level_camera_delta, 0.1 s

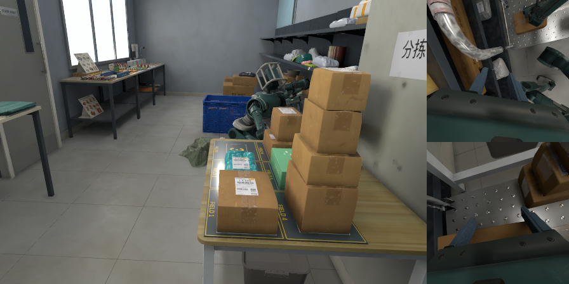R 560 1059 1915, -3 79 -61, -100 1 6, 97. L 684 508 2190, 33 93 -17, -79 37 48, 44. Base. Camera 1307, 1 34 94, 100 -3 0

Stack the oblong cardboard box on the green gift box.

R506503524501493500501 L500500500 B500500500
